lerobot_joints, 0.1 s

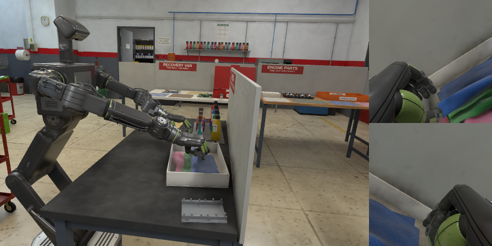R joints 87 38 -112 64 -145 14 -104, 731 -256 95, 41 14 -90, 90 9 42, 0, tips 21 45 80, 17 48 125, 6 44 74, -10 40 66, -22 39 60. L joints 67 7 -80 81 7 -76 84, 628 -48 112, 42 -5 -91, -91 -10 -41, 24, tips 15 -27 124, 21 -67 125, 4 -66 125, -13 -67 122, -28 -69 109. Torso joints 437. Base. Camera 765 -1188 481, -12 96 -25, 99 13 4
{"right_j1.pos": 87.2, "right_j2.pos": 38.3, "right_j3.pos": -111.9, "right_j4.pos": 64.3, "right_j5.pos": -145.3, "right_j6.pos": 13.9, "right_j7.pos": -104.4, "right_grip.pos": 0, "right_thumb_x.pos": 21.4, "right_thumb_y.pos": 44.7, "right_thumb_z.pos": 80.4, "right_index_x.pos": 17.2, "right_index_y.pos": 47.9, "right_index_z.pos": 124.6, "right_middle_x.pos": 6.0, "right_middle_y.pos": 43.5, "right_middle_z.pos": 74.5, "right_ring_x.pos": -9.6, "right_ring_y.pos": 39.8, "right_ring_z.pos": 66.4, "right_little_x.pos": -22.2, "right_little_y.pos": 38.6, "right_little_z.pos": 59.5, "left_j1.pos": 67.5, "left_j2.pos": 7.0, "left_j3.pos": -79.6, "left_j4.pos": 80.8, "left_j5.pos": 6.9, "left_j6.pos": -76.2, "left_j7.pos": 84.3, "left_grip.pos": 25, "left_thumb_x.pos": 15.1, "left_thumb_y.pos": -27.1, "left_thumb_z.pos": 124.0, "left_index_x.pos": 20.9, "left_index_y.pos": -66.6, "left_index_z.pos": 125.4, "left_middle_x.pos": 3.8, "left_middle_y.pos": -66.0, "left_middle_z.pos": 125.3, "left_ring_x.pos": -12.8, "left_ring_y.pos": -66.9, "left_ring_z.pos": 121.9, "left_little_x.pos": -27.8, "left_little_y.pos": -68.6, "left_little_z.pos": 109.3, "t1.pos": 437.0, "forward.pos": 0.0, "left.pos": 0.0, "turn_left.pos": 0.0}

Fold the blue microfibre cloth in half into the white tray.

{"right_j1.pos": 85.4, "right_j2.pos": 33.2, "right_j3.pos": -114.2, "right_j4.pos": 54.5, "right_j5.pos": -142.2, "right_j6.pos": 8.7, "right_j7.pos": -105.4, "right_grip.pos": 0, "right_thumb_x.pos": 20.6, "right_thumb_y.pos": 44.3, "right_thumb_z.pos": 81.1, "right_index_x.pos": 16.9, "right_index_y.pos": 47.6, "right_index_z.pos": 124.7, "right_middle_x.pos": 6.0, "right_middle_y.pos": 43.5, "right_middle_z.pos": 74.4, "right_ring_x.pos": -9.8, "right_ring_y.pos": 40.2, "right_ring_z.pos": 66.7, "right_little_x.pos": -22.2, "right_little_y.pos": 38.6, "right_little_z.pos": 59.4, "left_j1.pos": 67.5, "left_j2.pos": 7.0, "left_j3.pos": -79.6, "left_j4.pos": 80.8, "left_j5.pos": 6.9, "left_j6.pos": -76.2, "left_j7.pos": 84.3, "left_grip.pos": 26, "left_thumb_x.pos": 15.1, "left_thumb_y.pos": -27.2, "left_thumb_z.pos": 124.0, "left_index_x.pos": 20.5, "left_index_y.pos": -67.0, "left_index_z.pos": 125.7, "left_middle_x.pos": 3.8, "left_middle_y.pos": -65.9, "left_middle_z.pos": 125.4, "left_ring_x.pos": -12.8, "left_ring_y.pos": -66.9, "left_ring_z.pos": 121.8, "left_little_x.pos": -28.6, "left_little_y.pos": -68.2, "left_little_z.pos": 109.2, "t1.pos": 437.0, "forward.pos": 0.0, "left.pos": -0.1, "turn_left.pos": 0.0}
